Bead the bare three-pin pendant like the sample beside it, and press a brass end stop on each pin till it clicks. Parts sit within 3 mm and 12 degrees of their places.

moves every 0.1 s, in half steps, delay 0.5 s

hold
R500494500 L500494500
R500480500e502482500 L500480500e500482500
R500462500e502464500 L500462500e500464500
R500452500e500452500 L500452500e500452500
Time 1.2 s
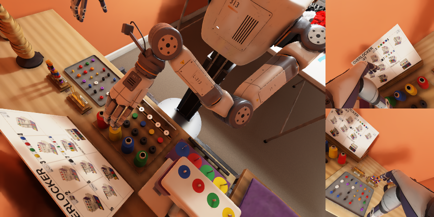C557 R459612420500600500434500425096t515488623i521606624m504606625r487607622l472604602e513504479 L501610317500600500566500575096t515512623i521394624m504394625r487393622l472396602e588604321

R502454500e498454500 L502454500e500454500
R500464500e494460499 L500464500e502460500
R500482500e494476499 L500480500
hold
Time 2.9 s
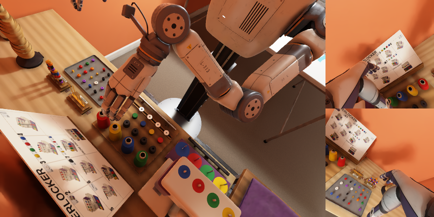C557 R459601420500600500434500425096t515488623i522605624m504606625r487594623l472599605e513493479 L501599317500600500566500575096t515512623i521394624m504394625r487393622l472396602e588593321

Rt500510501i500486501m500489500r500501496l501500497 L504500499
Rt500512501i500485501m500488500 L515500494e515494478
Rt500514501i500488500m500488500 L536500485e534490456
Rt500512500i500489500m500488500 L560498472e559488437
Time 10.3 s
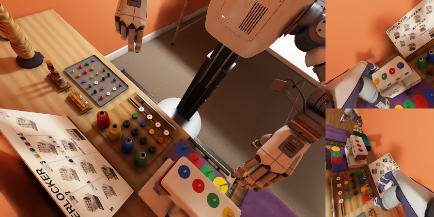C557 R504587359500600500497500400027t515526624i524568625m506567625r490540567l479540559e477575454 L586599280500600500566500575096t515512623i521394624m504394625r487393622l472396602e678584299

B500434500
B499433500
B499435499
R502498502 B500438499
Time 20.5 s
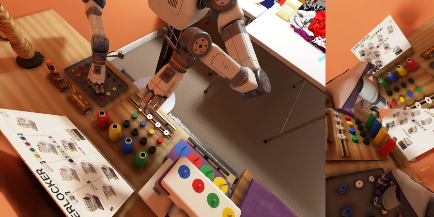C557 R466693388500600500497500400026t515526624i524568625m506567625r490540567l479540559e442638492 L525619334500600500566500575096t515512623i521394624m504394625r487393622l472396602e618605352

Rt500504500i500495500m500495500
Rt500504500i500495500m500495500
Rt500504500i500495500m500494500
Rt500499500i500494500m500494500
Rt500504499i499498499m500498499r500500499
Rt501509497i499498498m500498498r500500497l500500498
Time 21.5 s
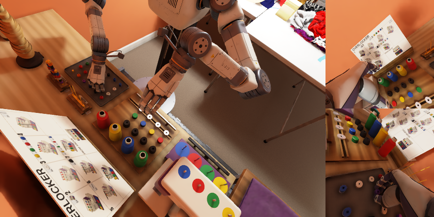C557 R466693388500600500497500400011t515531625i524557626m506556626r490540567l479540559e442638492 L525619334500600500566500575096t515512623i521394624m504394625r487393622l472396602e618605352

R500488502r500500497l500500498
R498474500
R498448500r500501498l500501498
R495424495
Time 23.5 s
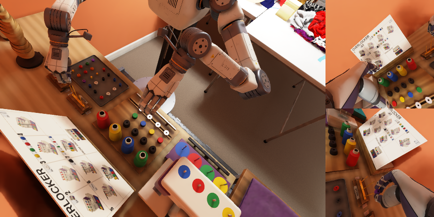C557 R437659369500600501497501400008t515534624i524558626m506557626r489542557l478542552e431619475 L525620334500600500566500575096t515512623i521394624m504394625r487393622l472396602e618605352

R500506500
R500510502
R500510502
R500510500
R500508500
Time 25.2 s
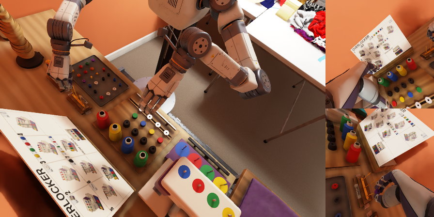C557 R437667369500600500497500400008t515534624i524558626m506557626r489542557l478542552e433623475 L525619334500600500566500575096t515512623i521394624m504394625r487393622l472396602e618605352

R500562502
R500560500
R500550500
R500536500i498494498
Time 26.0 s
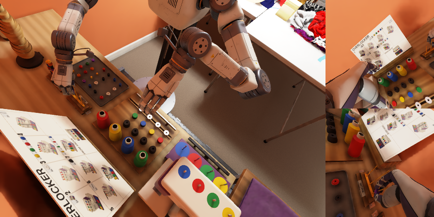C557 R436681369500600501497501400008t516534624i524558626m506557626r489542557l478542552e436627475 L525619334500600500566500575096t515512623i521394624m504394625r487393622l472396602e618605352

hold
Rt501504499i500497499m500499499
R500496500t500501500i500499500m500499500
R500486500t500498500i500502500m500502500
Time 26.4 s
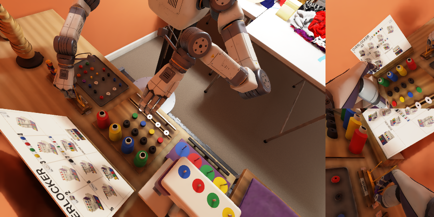C557 R436685369500600500497500400008t516534624i524558626m506557626r489542557l478542552e438629475 L525619334500600500566500575096t515512623i521394624m504394625r487393622l472396602e618605352

R500472500t500496500i499504500m500504500
R500446500t500492500i500509500m500510500r500500502l500500502
R500420500t500494500i500507500m500509500r500500503l501498503
R498398500t500498500m500505500r500500504l500499502e470460500
R502392502i500500499r500500503l501498503
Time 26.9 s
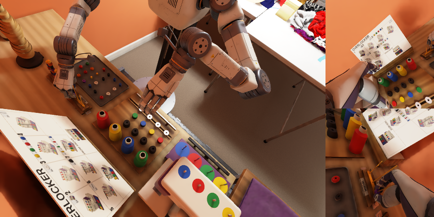C557 R436685369500600500497500400009t515534624i524559626m506557626r489542557l478542552e438629475 L525619334500600500566500575096t515512623i521394624m504394625r487393622l472396602e618605352

R511392512l501498503
R521406525r500500502l501499504
R533450551r500500502l500500502
R540502574
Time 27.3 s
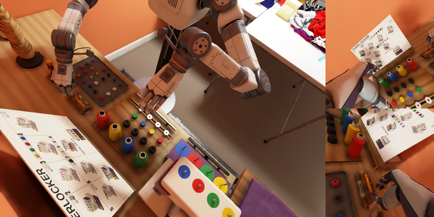C557 R436676369500600500497500400025t515527625i524567626m506566626r490542559l478541554e435626475 L525619334500600500566500575096t515512623i521394624m504394625r487393622l472396602e618605352

R527550584r500499501l500500501
R503574581r500499501
R488588573
R485592565r500499501
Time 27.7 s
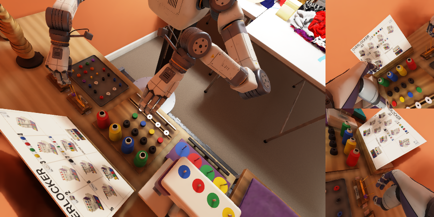C557 R438657370500600500497500400025t515527625i524567625m506567626r490542562l479539557e430619477 L525620334500600500566500575096t515512623i521394624m504394625r487393622l472396602e618605352

R490592547
R494588527
R499570510
R500546502
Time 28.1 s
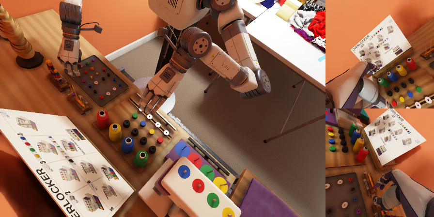C557 R444659384500600500496500400025t515527625i524567625m506567626r490541565l478539559e429622491 L525619334500600500566500575096t515512623i521394624m504394625r487393622l472396602e618605352

R500522500
R500508500
hold
hold
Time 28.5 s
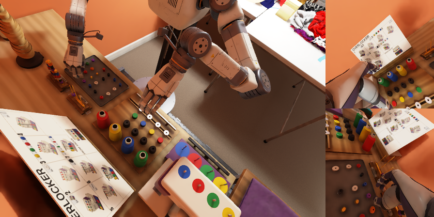C557 R441679396500600500497500400025t515527625i524567625m506567626r490540566l478539560e431627502 L525619334500600500566500575096t515512623i521394624m504394625r487393622l472396602e618605352

hold
R500514500
R500530500e502504498
R500538500
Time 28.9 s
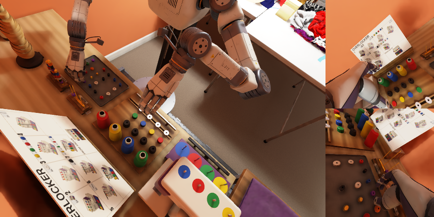C557 R441685397500600500497500400025t515527625i524567625m506567626r490540566l478539560e433629502 L525620334500600500566500575096t515512623i521394624m504394625r487393622l472396602e618605352

R498532500
R500524500
R502516500
R500508500
hold
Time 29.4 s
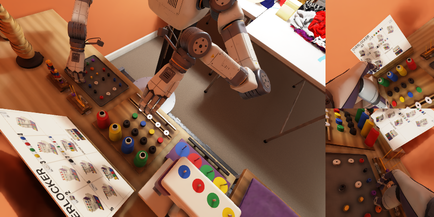C557 R441688397500600500497500400025t515527625i524567625m506567626r490540566l478539560e433630502 L525619334500600500566500575096t515512623i521394624m504394625r487393622l472396602e618605352

hold
Rt500505500i500496500m500494500
hold
Rt500505500i500496500m500494500
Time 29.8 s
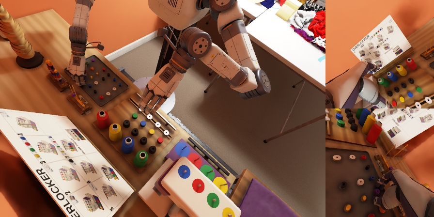C557 R441693396500600500497500400025t515527625i524567625m506567626r490540566l478539560e434631501 L525619334500600500566500575096t515512623i521394624m504394625r487393622l472396602e618605352

Rt500505500i500496500m500494500
Rt500505500i500496500m500494500
Rt500505499i500496500m500494499
Rt500500499i500501500m500494499
Rt500503499i499499500m500498499
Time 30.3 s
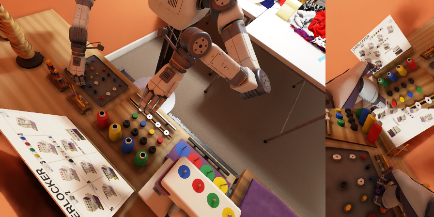C557 R441693396500600500497500400017t515531625i524564625m506563626r490540566l478539560e434631501 L525619334500600500566500575096t515512623i521394624m504394625r487393622l472396602e618605352

Rt500508498i499497499m500498499r500500499l501500499
Rt500510497i499494498r500500497l501500497
Rt501508498m500499499
Rm500498499r500500497l501500497
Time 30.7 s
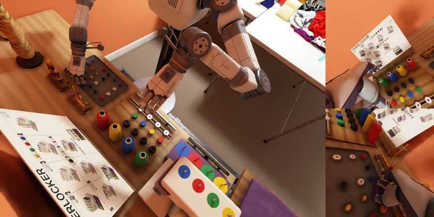C557 R441693396500600500497500400010t515534625i524560626m506557626r490540566l478539560e434631501 L525619334500600500566500575096t515512623i521394624m504394625r487393622l472396602e618605352

R502498500r500500497l501501497
R502486500
R500470500r500501497l500501498
R501440496
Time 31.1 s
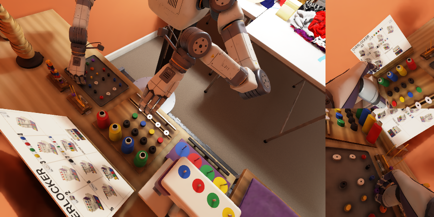C557 R441693396500600500497500400007t515536624i524561626m506554625r490540564l479539558e434631502 L525619334500600500566500575096t515512623i521394624m504394625r487393622l472396602e618605352

R506416489
R519406466t502507498r500501498l500501499
R532410442
R545418423
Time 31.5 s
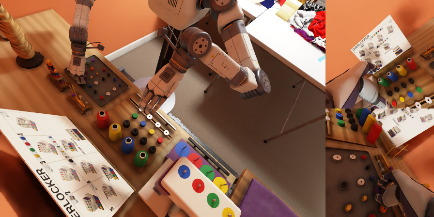C557 R441692397500600500497500400006t515536624i524561625m506554625r490540561l479540555e434631502 L525619334500600500566500575096t515512623i521394624m504394625r487393622l472396602e618605352

R548424416
R548426414
R544430415
R522440410
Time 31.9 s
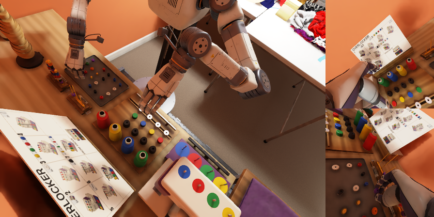C557 R442678394500600500496500400006t515536624i524561625m506554625r490541558l479540553e431627500 L525619334500600500566500575096t515512623i521394624m504394625r487393622l472396602e618605352

R496460409t502507498i499494498m499500500r500501500e516466413
R474502422
R467542447
R477556475m500498499
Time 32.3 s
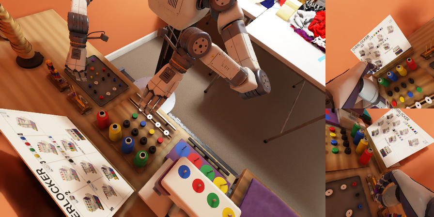C557 R451662378500600500497500400006t515536624i524561625m506554625r490542557l478541553e433626482 L525620334500600500566500575096t515512623i521394624m504394625r487393622l472396602e618605352

R489544492
R500526502t502505499
R500510502t502504499i499495499m501500500r500500501
Rr500499501l500500501
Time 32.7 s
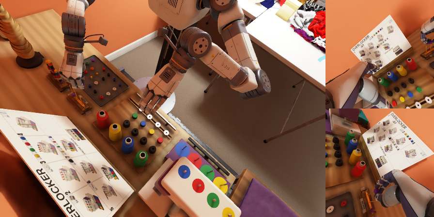C557 R453654363500600501497501400006t515536624i524561625m506554625r490542557l478541553e436620465 L525619334500600500566500575096t515512623i521394624m504394625r487393622l472396602e618605352

Rt502505499m500501500
R500500500r500500501
R498502502
R496504501
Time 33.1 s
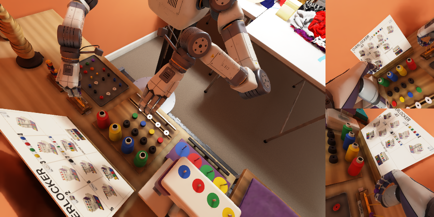C557 R449663358500600501497501400006t515536624i524561625m506553624r490542558l478541553e438622463 L525619334500600500566500575096t515512623i521394624m504394625r487393622l472396602e618605352

R494508501t501504499r500500501l501499501
R496508501
R498508502
R500506500
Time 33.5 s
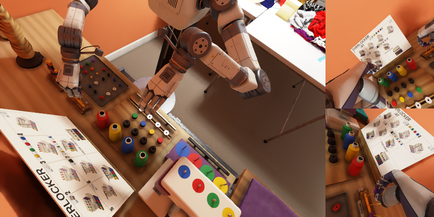C557 R449663358500600500497500400007t516535624i524561626m506553624r490542559l478541553e438622463 L525619334500600500566500575096t515512623i521394624m504394625r487393622l472396602e618605352

R500506500
R500508500
R500508500
R500508500
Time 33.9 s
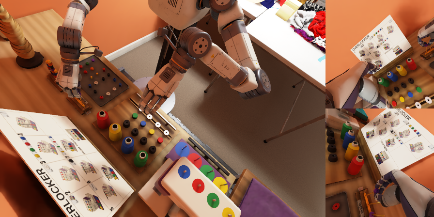C557 R448665358500600500497500400007t515535625i524561626m506553624r490542560l479540554e438623464 L525619334500600500566500575096t515512623i521394624m504394625r487393622l472396602e618605352

R500506500
hold
hold
hold
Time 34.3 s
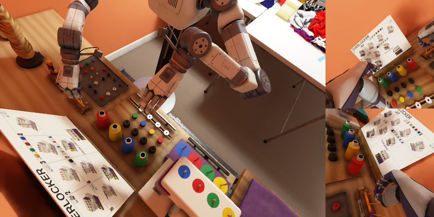C557 R448666358500600500497500400007t515535625i524561626m506553624r490542560l479540554e439623464 L525619334500600500566500575096t515512623i521394624m504394625r487393622l472396602e618605352

R500514500
R500530500
R500550500
R500560500
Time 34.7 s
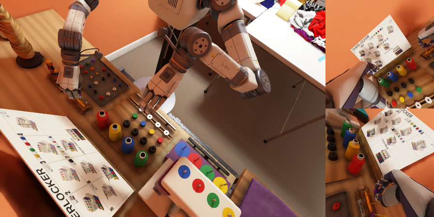C557 R448667358500600500497500400007t515535625i524561626m506553624r490542560l479540554e439624464 L525619334500600500566500575096t515512623i521394624m504394625r487393622l472396602e618605352

R500556502
R500542500
R500524500
hold
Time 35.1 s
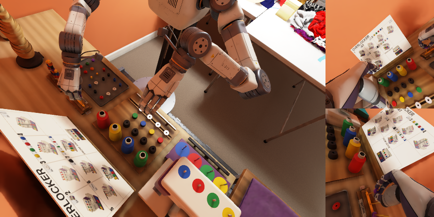C557 R448671358500600500497500400007t515535625i524561626m506553624r490542560l479540554e440625464 L525619334500600500566500575096t515512623i521394624m504394625r487393622l472396602e618605352

hold
hold
Rt501502499i499498499
R500496500t499500500i500499500
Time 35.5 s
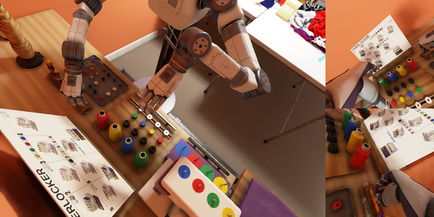C557 R448680358500600500497500400007t515535625i524561626m506553624r490542560l479540554e442628464 L525619334500600500566500575096t515512623i521394624m504394625r487393622l472396602e618605352

R500484500t500498500i500502500m500502500
R500468500t500496500i500504500m500505500
R500440500t500493500i500507500m500510501r500499502l500500501
R500414500i500505500m500509501r500500502l500499502e474468496
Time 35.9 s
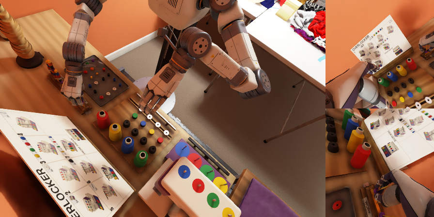C557 R448681358500600500497500400007t515535625i524561626m506553624r490542560l479540554e443629464 L525619334500600500566500575096t515512623i521394624m504394625r487393622l472396602e618605352

R502392500t500497500i500500499m500506501r500500502l500499503e471458494
R505388507r500500502
R528414532m500501500l500500502
R546454559r499500502l500500502
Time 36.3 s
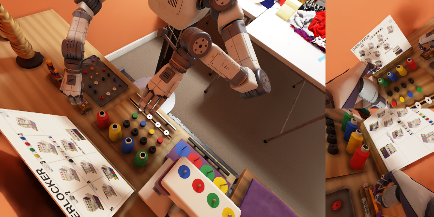C557 R448678358500600500497500400011t515533625i524563626m506556624r490542560l479540554e442628464 L525619334500600500566500575096t515512623i521394624m504394625r487393622l472396602e618605352

R548514577m500501500
R534558579r500500502
R518592573r500499501
R511602566r500499501
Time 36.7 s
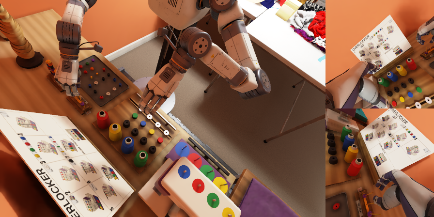C557 R449657359500600500497500400022t515528625i524566625m506565625r490541563l479539558e437621464 L525619334500600500566500575096t515512623i521394624m504394625r487393622l472396602e618605352

R506604547
R504596529
R500576512e512518518
R499552504
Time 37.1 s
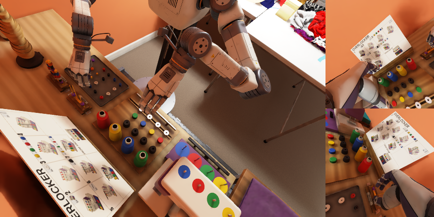C557 R457660373500600500497500400023t515528625i524566625m506566625r490541565l478539559e435624474 L525619334500600500566500575096t515512623i521394624m504394625r487393622l472396602e618605352

R500524500
hold
hold
R500500498
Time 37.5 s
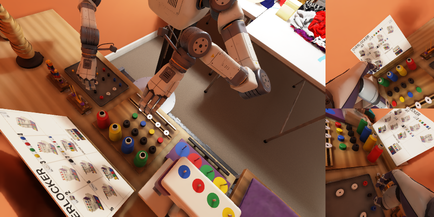C557 R458678381500600500497500400023t515528625i524566625m506566625r490540566l478539559e437632485 L525619334500600500566500575096t515512623i521394624m504394625r487393622l472396602e618605352

hold
R500508500m500499500
R500522500
R500534500
R500536500
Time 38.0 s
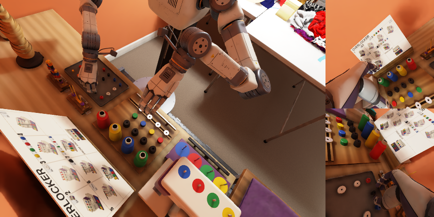C557 R458685382500600500497500400023t515528625i524566625m506566625r490540566l478539559e438634486 L525619334500600500566500575096t515512623i521394624m504394625r487393622l472396602e618605352

R500528500
R500520502
R500512500
hold
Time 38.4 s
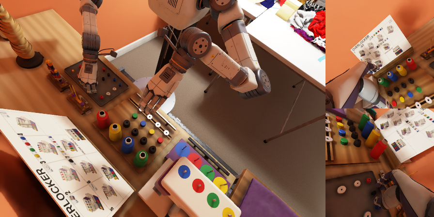C557 R458686382500600500497500400022t515528625i524566625m506565625r490540566l478539559e439634486 L525619334500600500566500575096t515512623i521394624m504394625r487393622l472396602e618605352

hold
hold
Rt500506500i500496501m500495500
hold
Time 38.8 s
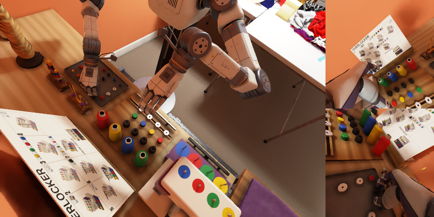C557 R458692382500600500497500400022t515528625i524566625m506565625r490540566l478539559e441636486 L525619334500600500566500575096t515512623i521394624m504394625r487393622l472396602e618605352

Rt500505500i500495500m500495500
Rt500505500i500493500m500495500
Rt500505500i500493500m500495500
Rt500505500i499494500m500495500
Rt500502499i499497499m500499499
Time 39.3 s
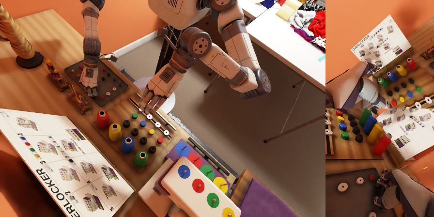C557 R458693382500600500497500400020t515529625i524565625m506564625r490540566l478539559e441636486 L525619334500600500566500575096t515512623i521394624m504394625r487393622l472396602e618605352

Rt501506497i499496498m500498498
Rt501510497i499495498m500497498r500500497l501500497
hold
Rt501508498r500500497
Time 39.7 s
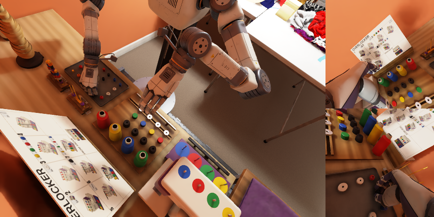C557 R458693382500600500497500400008t515535625i524559626m506558626r490540566l478539559e441636486 L525619334500600500566500575096t515512623i521394624m504394625r487393622l472396602e618605352

Rr500500497l501501498
R500494500t502507498l501501498
R500480500r500500497l500500498
R498454500l500500498
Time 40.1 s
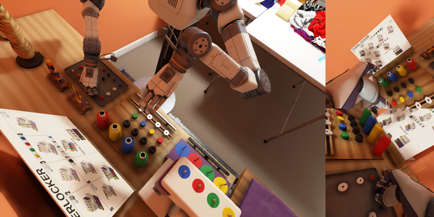C557 R458693382500600500497500400005t515536624i524557626m506556625r490540565l478539559e441636486 L525619334500600500566500575096t515512623i521394624m504394625r487393622l472396602e618605352

R498426500
R486402496r500501498l500501499
R471392492
R455390488
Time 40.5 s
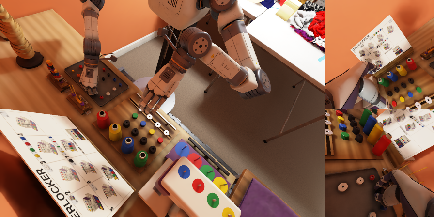C557 R458693382500600500497500400005t514537624i524557626m506556625r490540561l479540556e441636486 L525619334500600500566500575096t515512623i521394624m504394625r487393622l472396602e618605352

R448392485
R441404474r500501499l500501499e467446473
R433424459
R432466448
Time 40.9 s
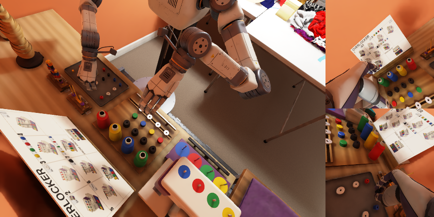C557 R458680382500600500497500400005t515536625i524557626m506556625r490540559l479540553e437633486 L525619334500600500566500575096t515512623i521394624m504394625r487393622l472396602e618605352

R447518448
R467550463
R484550484
R494534497
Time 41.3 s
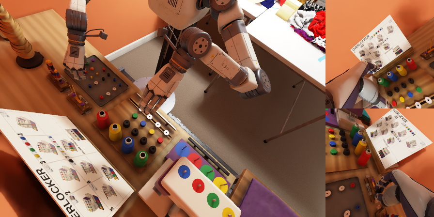C557 R449661379500600500497500400005t515536625i524557626m506556625r490541558l478541553e431623483 L525619334500600500566500575096t515512623i521394624m504394625r487393622l472396602e618605352

hold
R502504500
hold
hold
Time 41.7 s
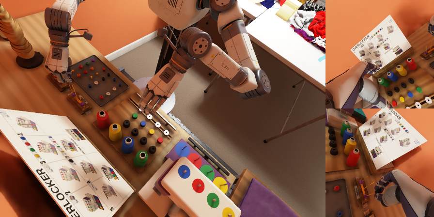C557 R437659369500600501497501400005t515536625i524557626m506556625r490542557l478542552e431620475 L525620334500600500566500575096t515512623i521394624m504394625r487393622l472396602e618605352

hold
R500504500
R500508500
R500510500
